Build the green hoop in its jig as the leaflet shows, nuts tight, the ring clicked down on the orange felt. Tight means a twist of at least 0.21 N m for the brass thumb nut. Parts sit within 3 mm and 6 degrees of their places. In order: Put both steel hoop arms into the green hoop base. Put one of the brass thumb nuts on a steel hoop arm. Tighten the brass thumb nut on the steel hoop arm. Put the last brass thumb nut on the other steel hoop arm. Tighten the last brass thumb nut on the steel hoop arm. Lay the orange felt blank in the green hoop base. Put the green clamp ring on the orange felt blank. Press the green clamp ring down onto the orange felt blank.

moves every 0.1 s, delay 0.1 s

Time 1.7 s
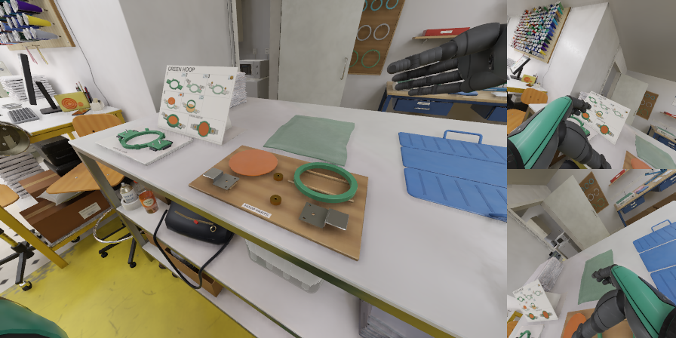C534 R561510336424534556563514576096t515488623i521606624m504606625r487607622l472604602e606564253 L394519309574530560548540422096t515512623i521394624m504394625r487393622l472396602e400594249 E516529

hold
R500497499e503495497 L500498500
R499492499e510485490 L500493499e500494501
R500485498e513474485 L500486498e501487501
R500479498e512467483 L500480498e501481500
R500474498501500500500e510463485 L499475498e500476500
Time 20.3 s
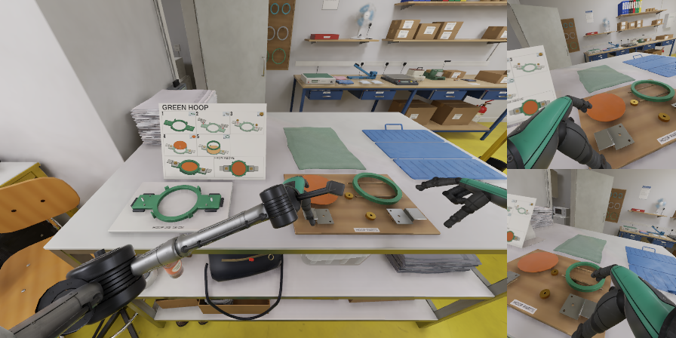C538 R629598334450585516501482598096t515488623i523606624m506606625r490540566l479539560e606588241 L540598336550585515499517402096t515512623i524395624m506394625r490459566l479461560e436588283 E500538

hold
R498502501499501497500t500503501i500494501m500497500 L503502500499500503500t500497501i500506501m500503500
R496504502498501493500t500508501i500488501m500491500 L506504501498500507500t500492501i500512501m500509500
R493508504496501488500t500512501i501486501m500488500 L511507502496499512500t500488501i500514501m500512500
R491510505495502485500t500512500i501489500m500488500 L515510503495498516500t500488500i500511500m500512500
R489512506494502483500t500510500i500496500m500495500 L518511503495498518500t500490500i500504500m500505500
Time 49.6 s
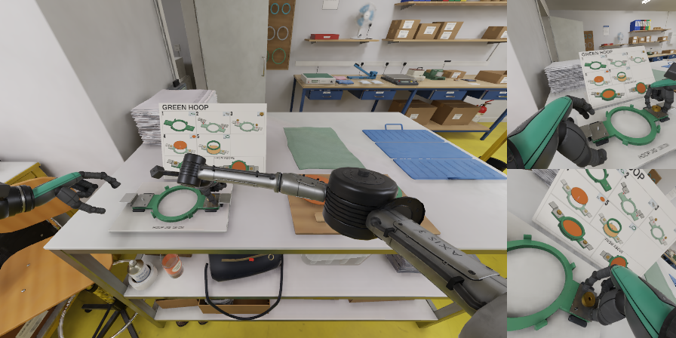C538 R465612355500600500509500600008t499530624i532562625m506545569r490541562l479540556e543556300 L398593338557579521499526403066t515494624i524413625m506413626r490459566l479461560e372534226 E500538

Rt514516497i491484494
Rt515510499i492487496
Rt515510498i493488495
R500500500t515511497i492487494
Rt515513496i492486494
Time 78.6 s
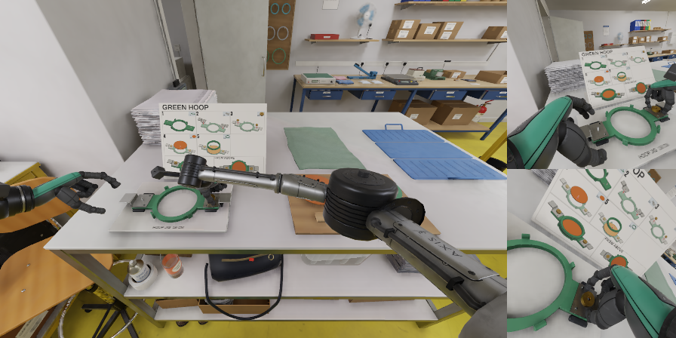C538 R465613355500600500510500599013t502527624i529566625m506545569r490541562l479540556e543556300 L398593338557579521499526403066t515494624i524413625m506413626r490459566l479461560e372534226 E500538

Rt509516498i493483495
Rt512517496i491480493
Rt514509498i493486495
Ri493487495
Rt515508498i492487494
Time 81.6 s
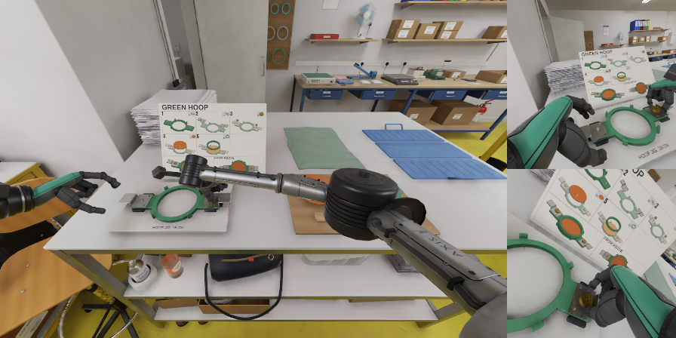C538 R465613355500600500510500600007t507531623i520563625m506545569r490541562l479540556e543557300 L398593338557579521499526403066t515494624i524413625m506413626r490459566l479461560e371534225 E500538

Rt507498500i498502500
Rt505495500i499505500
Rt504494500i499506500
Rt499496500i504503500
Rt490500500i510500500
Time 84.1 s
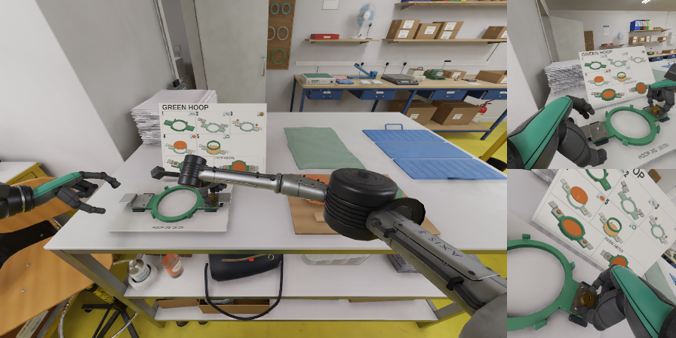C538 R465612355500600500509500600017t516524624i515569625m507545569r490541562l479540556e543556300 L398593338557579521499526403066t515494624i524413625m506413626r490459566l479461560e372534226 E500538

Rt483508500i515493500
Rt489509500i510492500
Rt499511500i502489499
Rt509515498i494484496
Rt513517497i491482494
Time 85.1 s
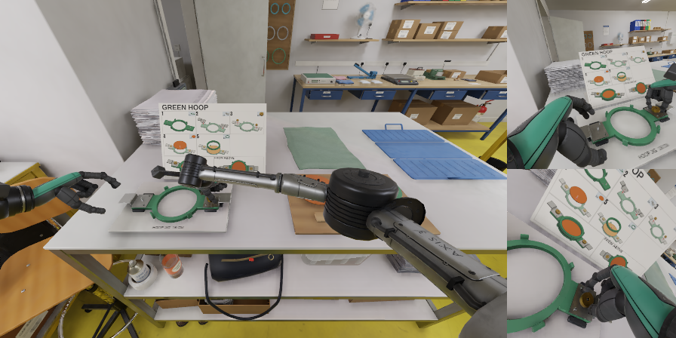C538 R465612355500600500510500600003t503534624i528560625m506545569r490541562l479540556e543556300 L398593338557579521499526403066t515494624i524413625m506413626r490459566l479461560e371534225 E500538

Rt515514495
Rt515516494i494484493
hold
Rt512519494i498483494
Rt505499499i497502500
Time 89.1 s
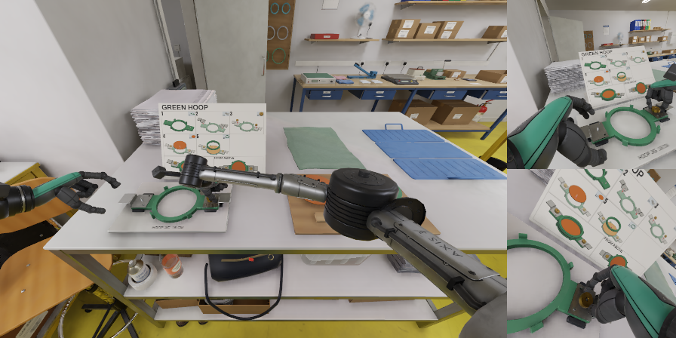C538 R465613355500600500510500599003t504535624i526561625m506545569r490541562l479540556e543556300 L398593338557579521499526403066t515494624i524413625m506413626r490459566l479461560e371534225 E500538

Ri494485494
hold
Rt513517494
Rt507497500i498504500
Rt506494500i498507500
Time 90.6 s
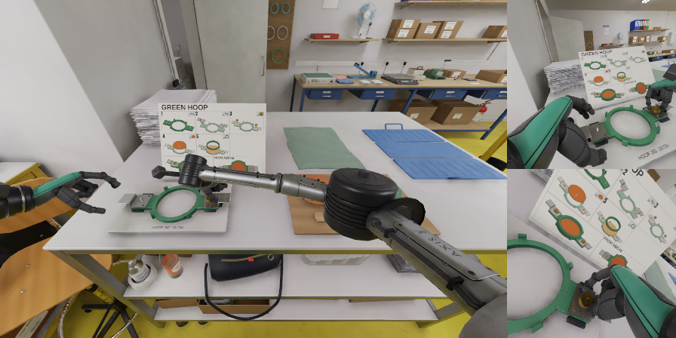C538 R465613355500600500510500599000t501538624i530559625m506545569r490541562l479540556e543556300 L398593338557579521499526403066t515494624i524413625m506413626r490459566l479461560e371534225 E500538

Rt515507498
Rt515509497i493487494
Rt515510496i493486493
Rt515511495i493486493
Rt515513495i495485494
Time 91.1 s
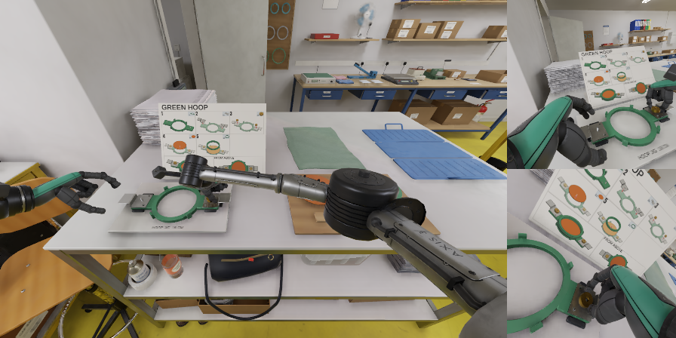C538 R465613355500600500510500599004t505534624i524561625m506545569r490541562l479540556e543557300 L398593338557579521499526403066t515494624i524413625m506413626r490459566l479461560e371534225 E500538

Rt515515495i496485494
Rt515516495
Rt509497500i497503500
Rt507494500i498506500
Rt505494500i499507500
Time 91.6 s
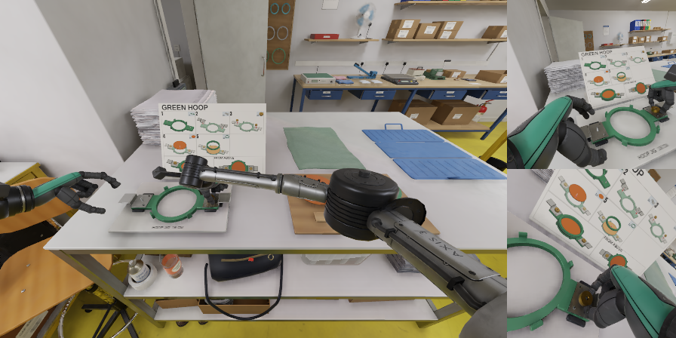C538 R465613355500600500510500600009t511529624i516563625m506545569r490541562l479540556e543557300 L398593338557579521499526403066t515494624i524413625m506413626r490459566l479461560e371534226 E500538

Rt499496500i503504500
Rt490500500i510500500
Rt484505500i515495500
Rt484509500i514492500
Rt492510500i507491500
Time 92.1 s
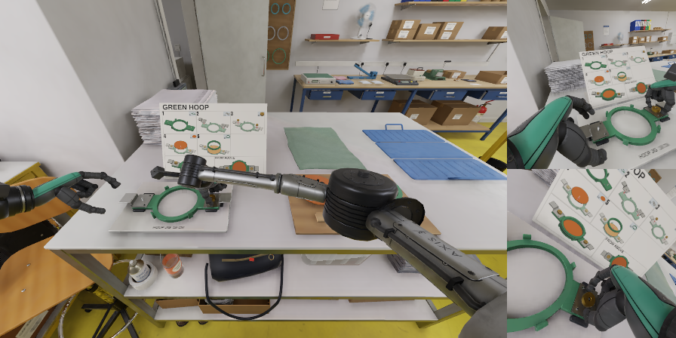C538 R465613355500600500510500600016t507525624i525568625m506545569r490541562l479540556e543557300 L398593338558579521499526403066t515494624i524413625m506413626r490459566l479461560e372534226 E500538

Rt504513500i499487498
Rt510517498i492482495
Rt512516496i491480493
Rt514508499i492487495
Rt515508499
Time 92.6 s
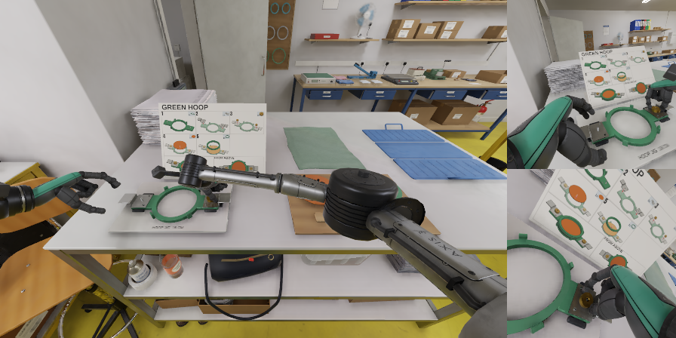C538 R465613355500600500510500599000t501538624i529559625m506545569r490541562l479540556e543556300 L398593338557579521499526403066t515494624i524413625m506413626r490459566l479461560e372534225 E500538

Rt515508498i492487494
Rt516510496
Rt516511495i494486493
Rt516513495i494485493
Ri494485494
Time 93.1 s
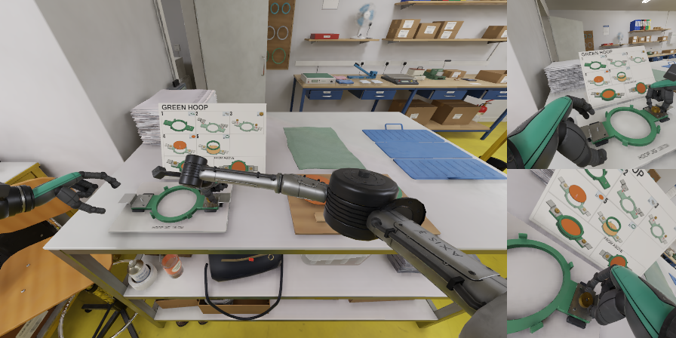C538 R465613355500600500510500599005t505533623i524561625m506545569r490541562l479540556e543557300 L398593338557579521499526403066t515494624i524413625m506413626r490459566l479461560e371534225 E500538

Rt514516495
hold
Rt506496500i498504500
Rt505493500i499507500
Rt503494500i501506500
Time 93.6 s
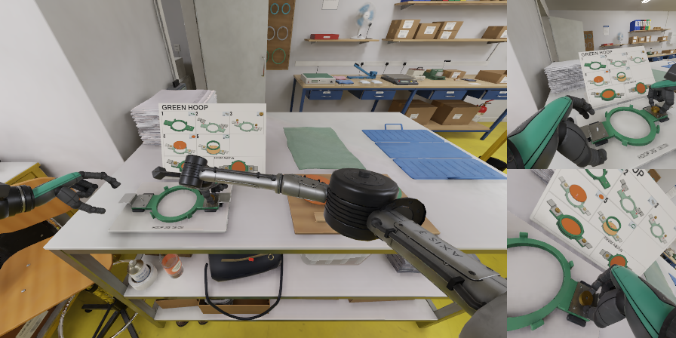C538 R465613355500600500510500600010t512529624i515564625m507545569r490541562l479540556e543557301 L398593338557579521499526403066t515494624i524413625m506413626r490459566l479461560e371534226 E500538

Rt494498500i507502500
Rt486503500i513497500
Rt484508500i516493500
Rt489509500i510492500
Rt499511500i502489499
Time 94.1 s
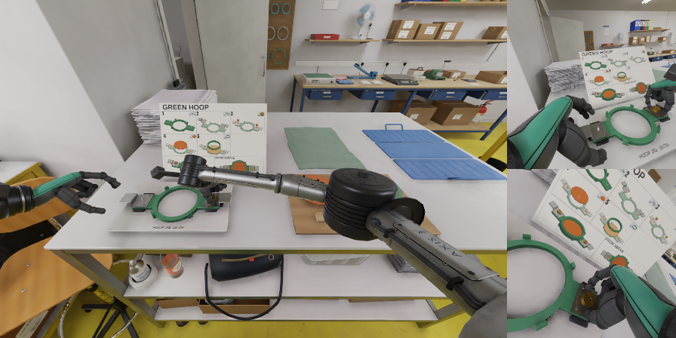C538 R465613355500600500510500600014t503527624i527566625m506545569r490541562l479540556e543557300 L398593338558579521499526403066t515494624i524413625m506413626r490459566l479461560e372534226 E500538

Rt509515498i495484496
Rt512518497i491480494
Rt513509499i492486495
Rt515507499
Rt516508498i493487494
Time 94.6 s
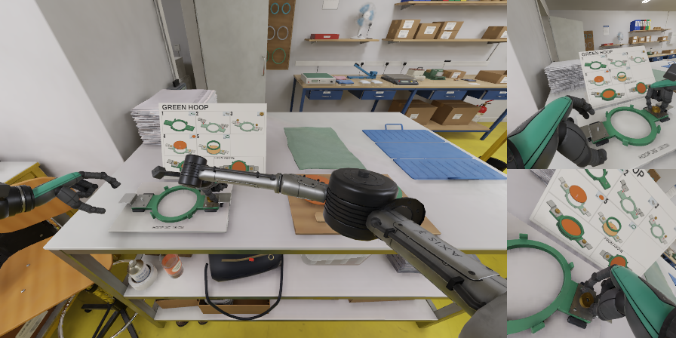C538 R465613355500600500510500599000t501537624i529559625m506545569r490541562l479540556e543556300 L398593338558579521499526403066t515494624i524413625m506413626r490459566l479461560e372534225 E500538

Rt516510497i492487494
Rt516511496i492486493
Rt516512495i493486493
Rt515514494i495485493
Rt514516494i496484494
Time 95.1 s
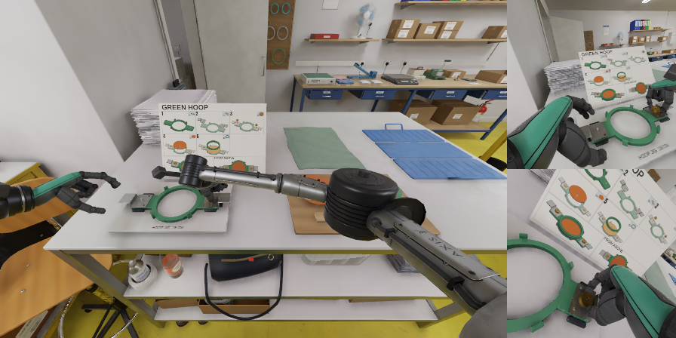C538 R465613355500600500510500600007t506532624i522562625m506545569r490541562l479540556e543557300 L398593338557579521499526403066t515494624i524413625m506413626r490459566l479461560e371534225 E500538

Rt513517494
Rt507497500i498503500
Rt505495500i499506500
Rt504494500i500506500
Rt497497500i505503500
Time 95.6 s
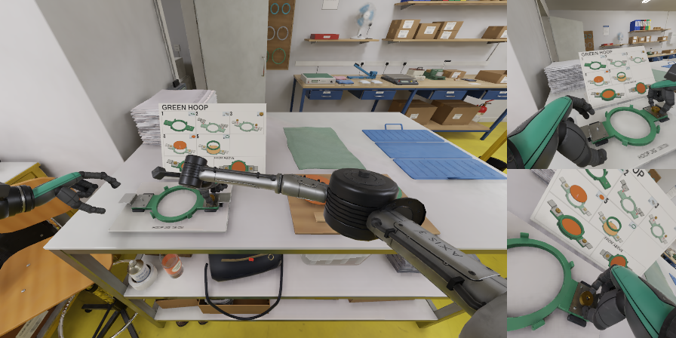C538 R465613355500600500510500600014t514526624i515566625m507545569r490541562l479540556e543557300 L398593338557579521499526403066t515494624i524413625m506413626r490459566l479461560e371534226 E500538

R500500500t488501500i511499500
Rt483506500i515494500
Rt485509500i513492500
Rt495510500i505490499
Rt506513499i497486497
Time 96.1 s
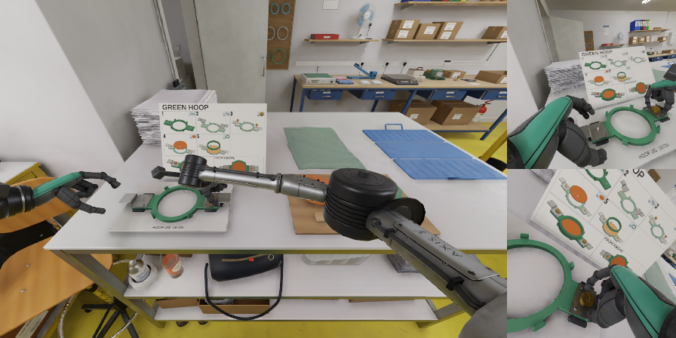C538 R465613355500600500510500599012t500528624i530565625m506545569r490541562l479540556e543557300 L398593338557579521499526403066t515494624i524413625m506413626r490459566l479461560e371534226 E500538

Rt512519497i492481494
Rt515514498i492485495
hold
Rt515508498i493487495
Rt515510497i492487494
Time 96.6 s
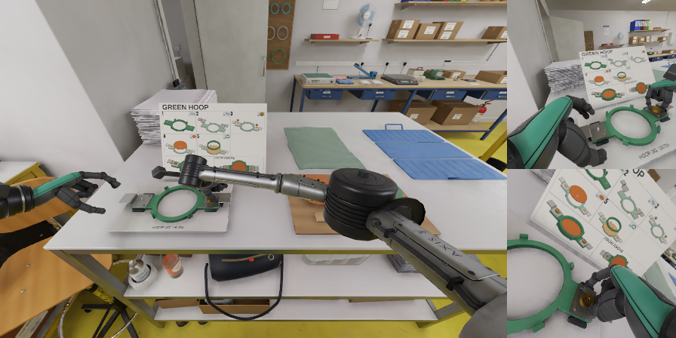C538 R465613355500600500510500599001t502536624i529559625m506545569r490541562l479540556e543557300 L398593338558579521499526403066t515494624i524413625m506413626r490459566l479461560e372534225 E500538

Rt515511496
Rt516512495i493486493
Rt516514495i495485494
Ri495484494
Rt515516495
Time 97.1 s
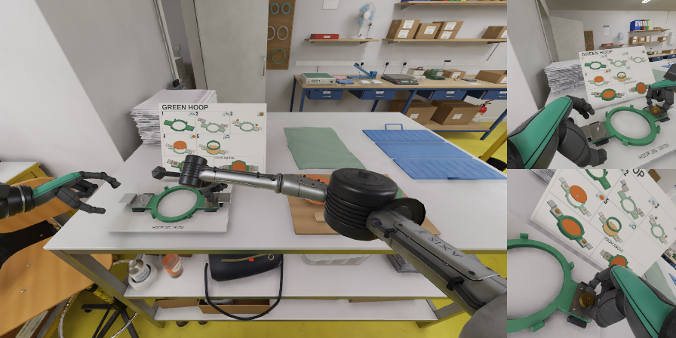C538 R465613355500600500510500600007t506531623i521562625m506545569r490541562l479540556e543557300 L398593338557579521499526403066t515494624i524413625m506413626r490459566l479461560e371534225 E500538

Rt509497501i496502500
Rt508495500i498505500
Rt508493500i499506500
Rt502496500i502504500
Rt492499500i509501500
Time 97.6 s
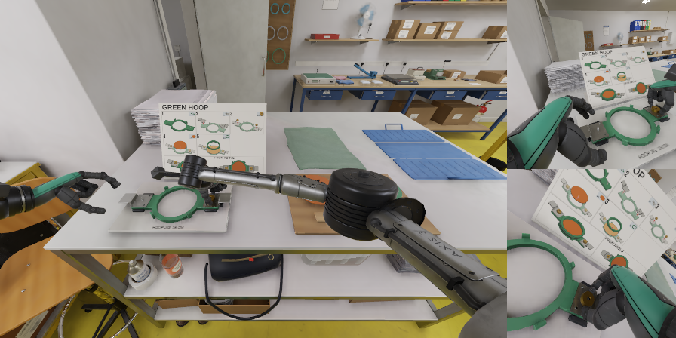C538 R465613355500600500509500600016t515525624i515568625m507545569r490541562l479540556e543557300 L398593338557579521499526403066t515494624i524413625m506413626r490459566l479461560e371534226 E500538

Rt485504500i514496500
Rt484508500i515492500
Rt491509500i509491500
Rt501512499i500488498
Rt509516498i493483495
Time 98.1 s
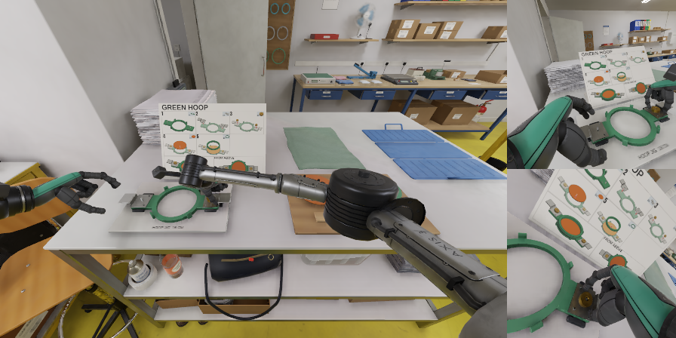C538 R465613355500600500511500599010t500529625i531564626m506545569r490541562l479540556e543557300 L398593338557579521499526403066t515494624i524413625m506413626r490459566l479461560e371534225 E500538

Rt512517497i491480493
Rt513508499i492486495
Rt515508499
Rt515509498i492487494
Rt515510497i492486494
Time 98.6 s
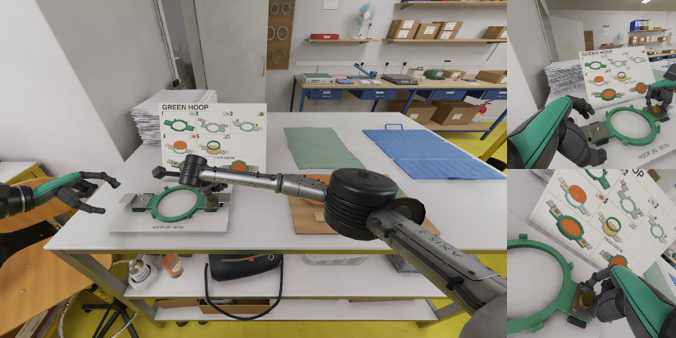C538 R465613355500600500510500599001t502536624i529560625m506545569r490541562l479540556e543557300 L398593338557579521499526403066t515494624i524413625m506413626r490459566l479461560e371534225 E500538

Rt516511496i493486493
Rt516511495i493486493
Rt517512495
Ri496485494
Ri499486495
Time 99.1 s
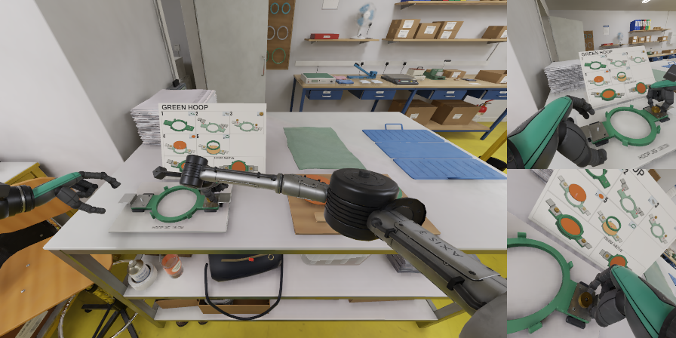C538 R466613355500600500510500599002t505535622i519560624m506545569r490541562l479540556e543557300 L398593338557579521499526403066t515494624i524413625m506413626r490459566l479461560e371534225 E500538

Rt509507498i500491497
Rt505495501i499505501
Rt504486502i498514502
Rt504487502
Rt503492501
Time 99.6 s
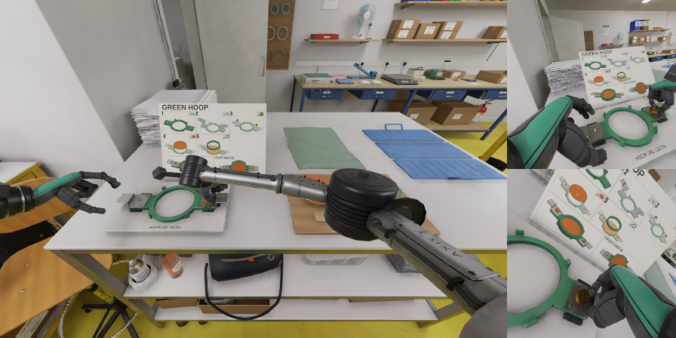C538 R465613355500600500510500600007t513531623i516562624m507545569r490541562l479540556e543557300 L398593338557579521499526403066t515494624i524413625m506413626r490459566l479461560e371534226 E500538

Rt500497500i501503500
Rt499499500
R501500500t500501500i499500500
Rt499500501i499500501m500499502r500500501
Rm500500502r500500502l500499503
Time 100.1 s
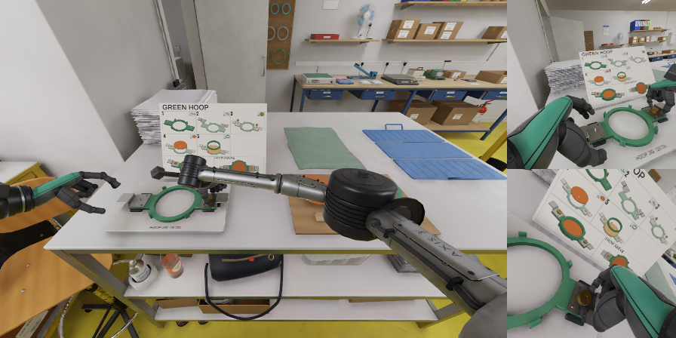C538 R465613355500600500510500600019t516523624i515570624m506545569r490541562l479540556e543557300 L398593338557579521499526403066t515494624i524413625m506413626r490459566l479461560e372534226 E500538

Rm500500502l500498503
Ri500501500
Rt500494501i501507501m499500507
Rt500482502i503520502m498506529r500500501
Rt500473500i506527500m498531548r500499501
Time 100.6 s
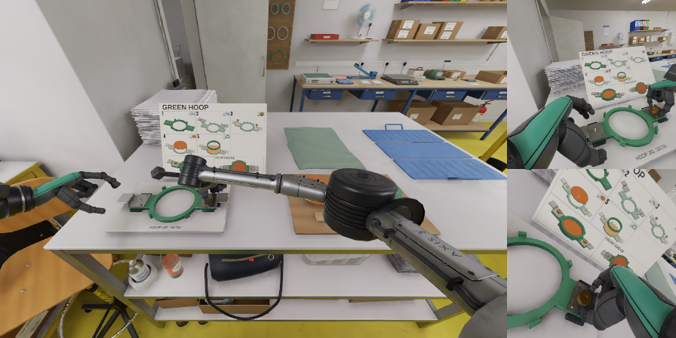C538 R465613355500600500510500600021t515522625i515572626m506544573r490541564l478539559e543557300 L398593338558579521499526403066t515494624i524413625m506413626r490459566l479461560e372534226 E500538

Rt500472498i506526498m499553544
Rt500481497i506515497m501553524r500499501
Rt500490498i504508498m501540508
Rt500496499m503528501
Rm501508499
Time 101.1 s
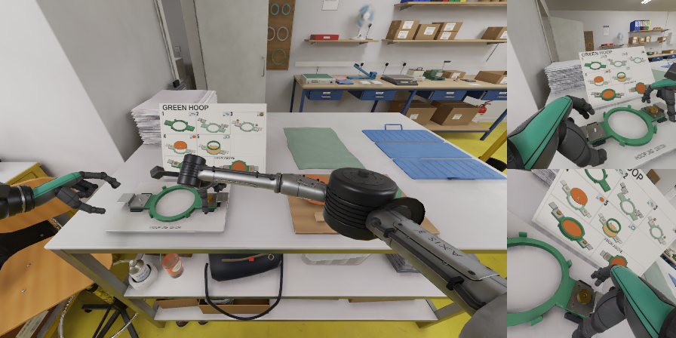C538 R465612355500600500510500600096t515489623i523604624m505599626r490540566l478538559e543557301 L398593338557579521499526403066t515494624i524413625m506413626r490459566l479461560e372534226 E500538

R500500500500499500500t500505501i500491501m501494500
R500499499500497500500t500511501i500485501m500486500
R499499499500493500500t500511501i500486501m500488500
R499499500500488500500t500513500i500488500m500488500
R499500501500485500500t500512500i500488500m500488500
